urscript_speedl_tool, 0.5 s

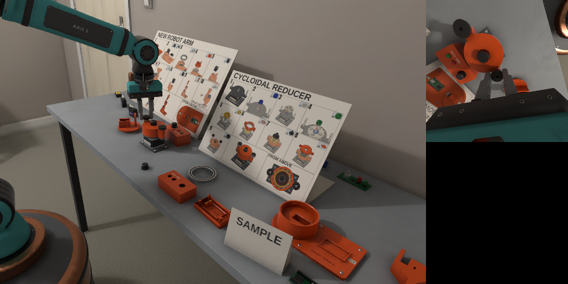R -215 408 984, 0 100 0, -92 0 -39, 24. Camera 508, 2 45 89, 100 -5 0

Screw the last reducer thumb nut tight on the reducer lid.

speedl(in_tool([0.000, 0.001, 0.000, 0.00, 0.00, 2.07]), a=5)
rq_move(254)
